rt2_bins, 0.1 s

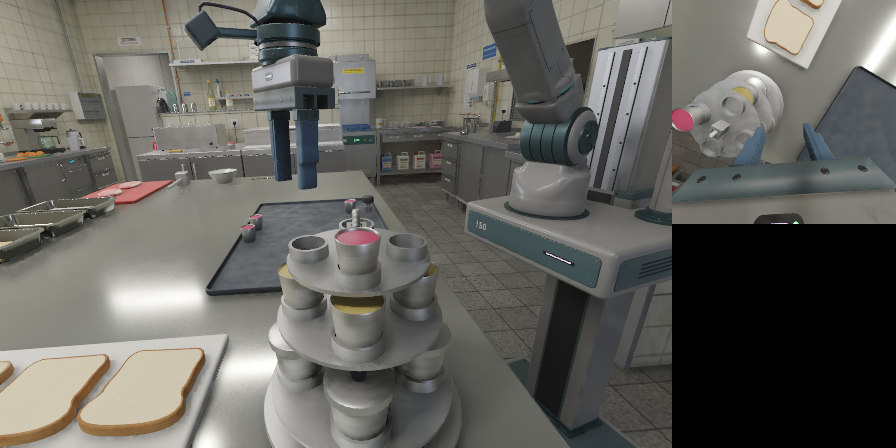R 654 138 1099, 4 1 -100, 26 -96 0, 53. Camera 728 522 1170, -29 -90 -33, -95 32 -5

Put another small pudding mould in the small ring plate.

0 130 111 122 128 127 128 132
